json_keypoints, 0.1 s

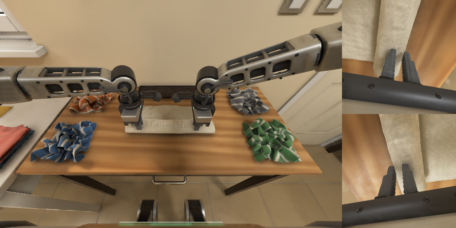R 393 -100 856, 0 0 -100, 100 1 0, 14. L 396 127 856, 0 0 -100, -100 -1 0, 14. Base. Head 0 50. Camera 116 0 1253, 65 0 -76, 0 -100 0
{"right": {"points": [392.8, -99.5, 975.7, 376.2, -100.1, 855.7, 410.2, -99.9, 855.8]}, "left": {"points": [395.9, 127.1, 976.0, 379.1, 126.8, 856.0, 412.8, 126.9, 856.0]}, "base": [0.0, 0.0, 0.000], "head": [0.001, 0.868]}

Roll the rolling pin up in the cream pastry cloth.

{"right": {"points": [399.2, -99.4, 973.3, 381.8, -100.1, 853.3, 415.9, -99.9, 853.2]}, "left": {"points": [401.9, 127.1, 974.0, 384.5, 126.8, 854.1, 418.6, 127.0, 854.0]}, "head": [0.002, 0.866]}
